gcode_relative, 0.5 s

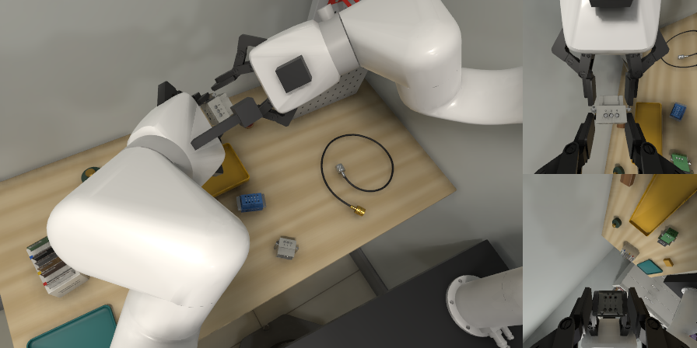R 516 51 334, 21 80 -56, -74 -25 -63, 48. L 494 110 338, 63 -57 -52, -74 -24 -63, 41. Camera 208 206 764, 37 -28 -89, -42 -90 11

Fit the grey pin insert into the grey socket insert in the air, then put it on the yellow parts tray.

T1 G91 G1 X-2.5 Y-32.5 Z6.0 A-0.2 B-1.8 C2.1 S62.9
T2 G91 G1 X0.5 Y0.1 Z-0.6 A0.0 B0.3 C0.0 S26.0
